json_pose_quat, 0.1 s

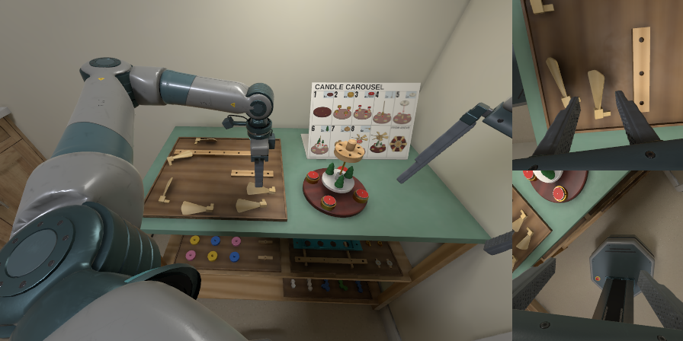R 453 -44 310, -10 25 -96, -20 -95 -22, 128. L 495 361 85, 0 0 -100, 75 66 0, 55. Base. Head 40 43. Camera 119 55 567, 56 47 -68, 64 -77 0
{"right": {"position": [0.453, -0.044, 0.310], "rotation": [0.119, -0.986, 0.093, 0.063], "gripper": 0.128}, "left": {"position": [0.495, 0.361, 0.085], "rotation": [0.001, -0.412, -0.911, 0.002], "gripper": 0.055}, "base": [0.000, 0.000, 0.000], "head": [0.698, 0.749]}

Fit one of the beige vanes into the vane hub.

{"right": {"position": [0.453, -0.045, 0.310]}, "left": {"position": [0.494, 0.362, 0.080], "rotation": [-0.001, -0.401, -0.916, -0.002]}}
